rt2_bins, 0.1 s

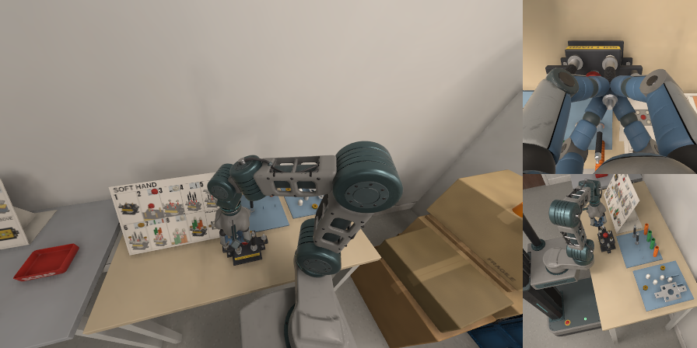R 336 182 188, 0 1 -100, 67 74 0, 9, tips 0 -14 157, 14 0 158, 0 14 157, -14 0 158. Base. Camera 23 149 747, 74 -13 -67, -17 -99 0

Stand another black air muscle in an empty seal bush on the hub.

0 128 128 127 128 128 128 255 128 128 128 128 128 128 128 128 128 128 128 128 128 128 128
